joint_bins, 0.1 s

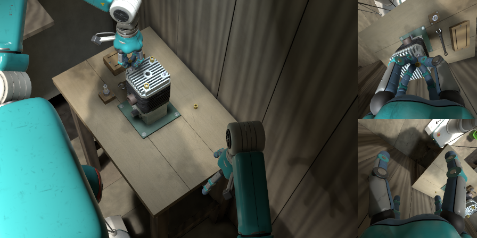R joints 88 46 -50 95 97 -112 -21, 454 -160 318, 0 0 -100, -1 100 0, 126, tips 0 -73 123, 72 0 123, 0 72 123, -72 0 123. L joints 134 80 -129 117 -57 67 163, 387 311 263, -3 -7 -100, -51 86 -4, 10, tips 0 11 122, 10 0 122, 0 -12 122, -12 0 122. Torso joints 427. Base. Camera 94 -497 1399, 26 43 -86, 89 -45 4

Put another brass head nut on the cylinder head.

128 128 128 128 128 128 128 255 128 128 128 128 128 128 128 128 128 128 128 128 127 127 128 128 127 127 128 0 128 128 128 128 128 128 128 128 128 128 128 128 128 128 128 128
